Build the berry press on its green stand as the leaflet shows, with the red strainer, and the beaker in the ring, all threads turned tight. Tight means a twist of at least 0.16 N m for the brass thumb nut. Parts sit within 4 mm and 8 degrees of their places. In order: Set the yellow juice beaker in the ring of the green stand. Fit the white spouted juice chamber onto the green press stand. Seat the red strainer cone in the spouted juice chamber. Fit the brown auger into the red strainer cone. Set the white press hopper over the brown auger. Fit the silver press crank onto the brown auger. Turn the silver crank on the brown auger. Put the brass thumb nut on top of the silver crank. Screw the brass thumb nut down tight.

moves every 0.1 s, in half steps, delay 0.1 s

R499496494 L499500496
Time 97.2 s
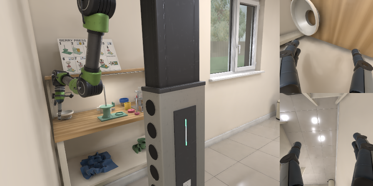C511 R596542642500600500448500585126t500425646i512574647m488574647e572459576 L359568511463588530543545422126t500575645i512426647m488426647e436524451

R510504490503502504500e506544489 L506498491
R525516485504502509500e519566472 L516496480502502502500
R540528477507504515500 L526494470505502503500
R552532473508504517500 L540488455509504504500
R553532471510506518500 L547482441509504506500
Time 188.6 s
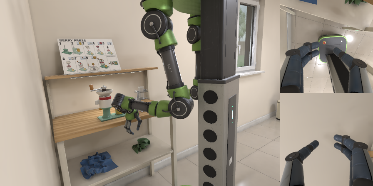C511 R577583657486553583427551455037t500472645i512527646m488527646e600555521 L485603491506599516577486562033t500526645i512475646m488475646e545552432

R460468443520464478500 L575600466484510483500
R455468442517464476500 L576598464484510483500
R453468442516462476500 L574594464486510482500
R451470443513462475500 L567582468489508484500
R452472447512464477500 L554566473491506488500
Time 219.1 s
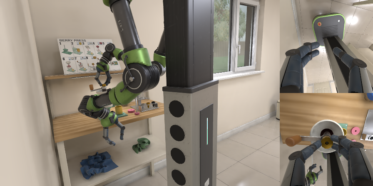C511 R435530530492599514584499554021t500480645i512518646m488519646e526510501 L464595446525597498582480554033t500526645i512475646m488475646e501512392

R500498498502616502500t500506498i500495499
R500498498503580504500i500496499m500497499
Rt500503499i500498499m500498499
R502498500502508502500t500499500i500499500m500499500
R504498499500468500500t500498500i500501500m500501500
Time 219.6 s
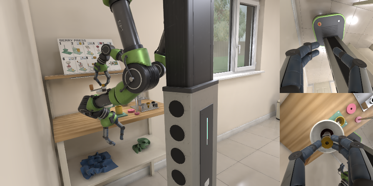C511 R435530530501599517600500492021t500480645i512519646m488519646e527511496 L464595446525597498582480554033t500526645i512475646m488475646e501512392

R506498499500424500500t500497500i500502500m500502500
R506500499500388500500
R504500501500370500500
R504498501498362502500m500501500
R504496501498360502500i500502500m500501500
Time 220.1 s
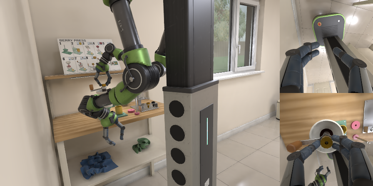C511 R435530530492599515584499554027t500477645i512521646m488521646e527511499 L464595446525597498582480554033t500526645i512475646m488475646e501512392

R502496502498386502500t500499500m500502500
R502496500498430500500
Ri500501500
hold
hold
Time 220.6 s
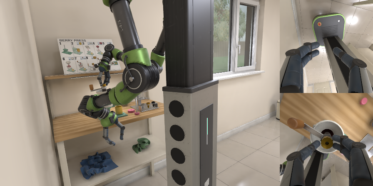C511 R435530530484598507537500593030t500476645i512523646m488523646e521508505 L464595446525597498582480554033t500526645i512475646m488475646e501512392

hold
R502500500500506500500t500503501i500496501m500497501
R500500500500518500500i500496501m500496501
R500500498500554500500t500499500i500499500m500501500
R500500498500592500500t500505499i500496499m500496499
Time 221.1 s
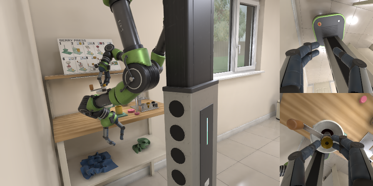C511 R435530530485599507543500590025t500478646i512520647m488521647e522508505 L464595446525597498582480554033t500526645i512475646m488475646e501512392

R501500496500620500500t500502500i500499500m500498500
R499498496500630502500i500499500
R500496498502632502500t500501499i500498499
R498498500502626502500t500505498i500495498m500497498
R498498500502594502500m500498499
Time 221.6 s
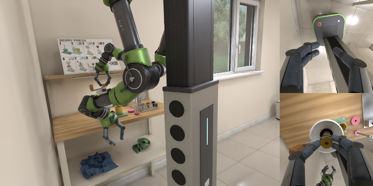C511 R435530530497599516597499524024t500478645i512519647m488519647e527511498 L464595446525597498582480554033t500526645i512475646m488475646e501512392

R498498500503556504500t500503499i500498499m500499499
R500496500502518502500t500501500i500499500m500500501
R502498500500490502500t500498500i500501500m500501500
R504498499500446500500t500496500i500502500m500502500
R506500499500404500500t500496500i500502500m500502500
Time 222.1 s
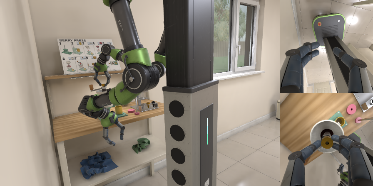C511 R435530531501599517600500493024t500479645i512521647m488520647e527511496 L464595446525597498582480554033t500526645i512475646m488475646e501512392

R506500499500376500500t500498500m500502500
R506498499500364502500i500502500m500502500
R504496499498362502500
R504496501498368500500
R502498500498400500500
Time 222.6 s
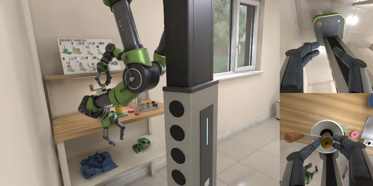C511 R435530530487598512563499577030t500476645i512523647m488523647e526510501 L464595446525597498582480554033t500526645i512475646m488475646e501512392

R502498500498440500500t500503501i500496500m500496500
R502498498498478500500t500504501
R504498497498510498500t500501500i500498500m500499500
R502498498500554498500t500507497i500494498m500494498
R502500498500596498500t500504498i500496499m500496499
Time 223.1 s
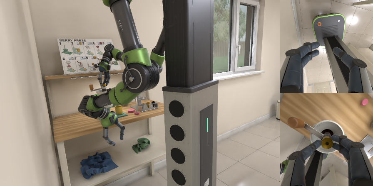C511 R435530530484599506538500593025t500478646i512520647m488521647e521508505 L464595446525597498582480554033t500526645i512475646m488475646e501512392

R500500498500624500500t500502499i500497499
R500498498500636502500t500503499i500497499m500496499
R500498498502638502500t500505499i500496499m500495499
R498498498502632502500t500507499i500496499
R498498498503600504500t500507498i500496499m500496499
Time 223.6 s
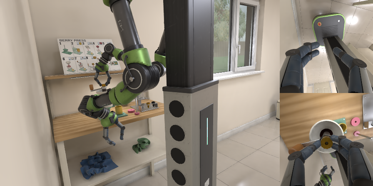C511 R435530530495599515594499535022t500479645i512518646m488518646e527511499 L464595446525597498582480554033t500526645i512475646m488475646e501512392

R498498498503560504500t500505498i500497499m500497499
R502498500503522504500t500501500i500499500m500499500
R502498500500492502500t500498500i500500499m500500499
R504498499500446500500t500497500i500501500m500502500
R506498499500404500500t500497500i500502500
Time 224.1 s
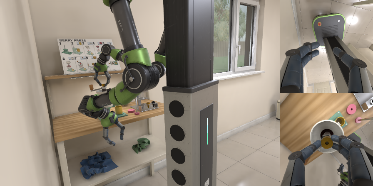C511 R435530530500599517600500496023t500479645i512520646m488519646e527511496 L464595446525597498582480554033t500526645i512475646m488475646e501512392

R506498499500376500500i500501500
R504498501500364502500
R504498501498362502500i500501500m500502500
R504498501498368500500i500502500
R504498499498400500500m500502500
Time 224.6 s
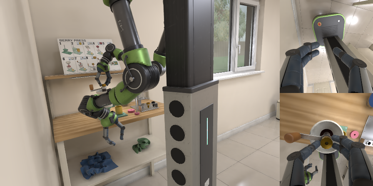C511 R435531530487598512564499577027t500477645i512521646m488521646e526510501 L464595446525597498582480554033t500526645i512475646m488475646e501512392

R502498498498440500500t500503500i500498500m500497500
R502498498498478500500t500502500i500498500m500498500
R502498498498510498500t500507498i500493498m500494498
R502498498500554498500t500501500i500499500m500499500
R502498498500596498500t500505499i500496499m500495499
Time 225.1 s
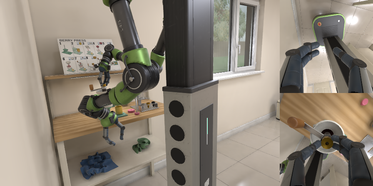C511 R435530530484599506538500592023t500480644i512519646m488520646e521508505 L464595446525597498582480554033t500526645i512475646m488475646e501512392

R500498498500624500500t500506498
R500498498500636502500t500507498i500495499m500495499
R500498498502638502500
R500498498502632502500t500508497i500494498m500494498
R500498498503592504500t500508498i500495499m500495499
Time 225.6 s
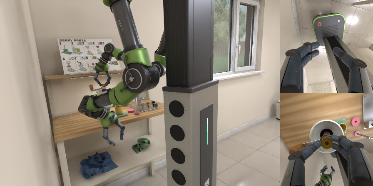C511 R435530531497599516597499526021t500480644i512518646m488519646e527511499 L464595446525597498582480554033t500526645i512475646m488475646e501512392

R500498498503548504500t500507498
hold
Rt500505499i500495499m500495499
Rt500504499i500496499m500496499
Rm500497499
R502498498500498500500t500502499i500498499m500498499
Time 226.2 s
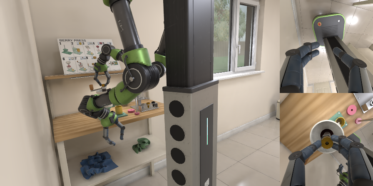C511 R435530531501598517600500495022t500480645i512519646m488519646e527511496 L464595446525597498582480554033t500526645i512475646m488475646e501512392

R502498498500492500500t500501500i500499500m500499500
R504500499500466500500t500499500i500501500m500501500
R506500499500426500500t500497500i500503500m500503500
R506500499500392500500
R506498501498374500500
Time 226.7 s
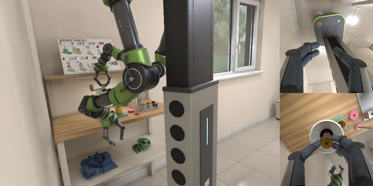C511 R435531530497598517598499522026t500478645i512521647m488521646e527511497 L464595446525597498582480554033t500526645i512475646m488475646e501512392

R504498501498368502500
R502498502498368502500i500501500m500501500
R502498502498388502500t500499500i500501500
R502496500498424500500m500501500
Ri500499500m500499500
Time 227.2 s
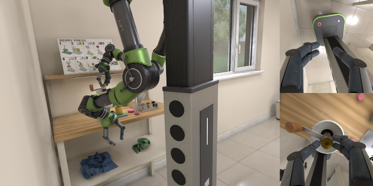C511 R435531530484598509547499588029t500477645i512523647m488523646e523509504 L464595446525597498582480554033t500526645i512475646m488475646e501512392

R504498499498494498500t500505499i500495499m500496499
R502498500500532498500t500502501i500497500m500497500
R502498498500578498500t500504499i500497499m500497499
R500498498500614500500t500509497i500493498m500493498
R499500496500632502500t500512495i500491497m500491497
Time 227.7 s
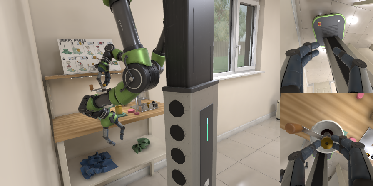C511 R435531530487599510557500582024t500479645i512520646m488520646e523509504 L464595446525597498582480554033t500526645i512475646m488475646e501512392

R500498498502636502500t500510497i500493498m500492498
R500498498502638502500i500493498
R498498498500616502500
R500498498501578504500t500508498i500495499m500495499
Rt500504499i500497499m500497499
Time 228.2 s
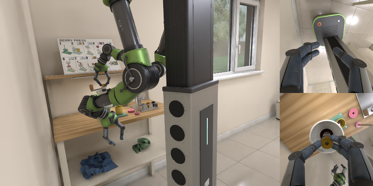C511 R435531531501599516600499501020t500481644i512518646m488518646e527511497 L464595446525597498582480554033t500526645i512475646m488475646e501512392

R502498498502508502500t500499500i500499500m500499500
R504498497502470500500t500498500i500501500m500501500
R504498499502424500500t500498500i500501500m500501500
R506498499500388500500
R504498501500370500500i500500499
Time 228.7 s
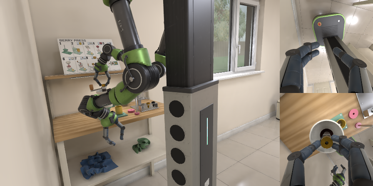C511 R435531530498599517598499518025t500478645i512520646m488520646e527511497 L464595446525597498582480554033t500526645i512475646m488475646e501512392

R504498501498364502500
R502498502498362502500
R504498501496382503500
R502496500498420500500
Ri500500501
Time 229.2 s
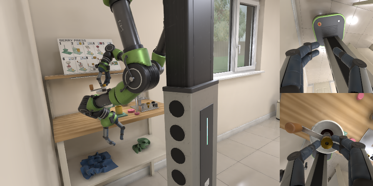C511 R435531530484598508543500590025t500478645i512520645m488520646e523509504 L464595446525597498582480554033t500526645i512475646m488475646e501512392

R502498498500492498500t500507498i500496499m500494498
R502498498500530498500t500513496i500491498m500489497
R502498498500576500500t500514495i500489496m500488496
R500498498500612500500t500508498i500493498m500492498
R500498498500632502500t500506499i500495499m500493499
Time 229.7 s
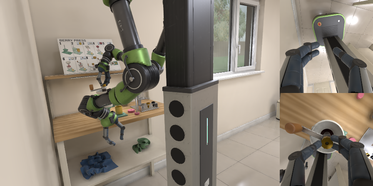C511 R435531530486599509549499587020t500481644i512518645m488519646e523509504 L464595446525597498582480554033t500526645i512475646m488475646e501512392

R500498498500638502500t500507498
R500498498500638502500m500493498
R498498498500618502500
R500498498503580504500m500494498
Rt500504499i500498499m500497499
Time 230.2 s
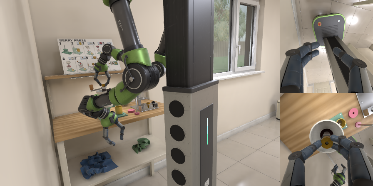C511 R435530530500599516600499501021t500480644i512518646m488518646e527511497 L464595446525597498582480554033t500526645i512475646m488475646e501512392

R502498500502508502500t500499500i500499500m500499500
R504500499500468500500t500498500i500501500m500501500
R504500499500424500500t500497500i500502500m500502500
R506500499500388500500
R504498501500370500500
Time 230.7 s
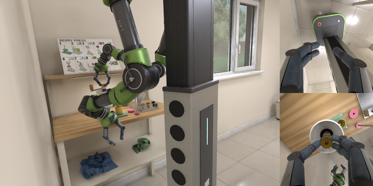C511 R435531530497599517598500517026t500477645i512520646m488520646e527511497 L464595446525597498582480554033t500526645i512475646m488475646e501512392

R504498501498362502500
R504498501498360502500i500501500m500502500
R504496499498386502500t500499501i500502500
R502496500498430500500m500502500
hold
